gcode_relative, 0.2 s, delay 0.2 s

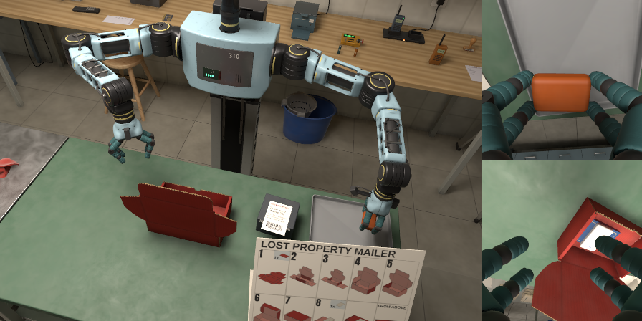R 462 -195 1021, 21 17 -96, -49 87 5, 60, tips 19 -38 120, 19 38 120, -19 37 120, -19 -38 120. L 439 563 925, 1 1 -100, -99 12 -1, 53, tips 19 34 130, 19 -35 131, -19 -35 131, -19 34 131. Base. Camera 1163 268 1882, -66 -12 -74, -23 97 5

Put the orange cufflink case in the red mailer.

T1 G91 G1 X0.0 Y0.0 Z0.0 A0.0 B0.0 C0.0 S60.2
T2 G91 G1 X6.9 Y-46.1 Z1.1 A0.2 B-0.1 C0.7 S38.7
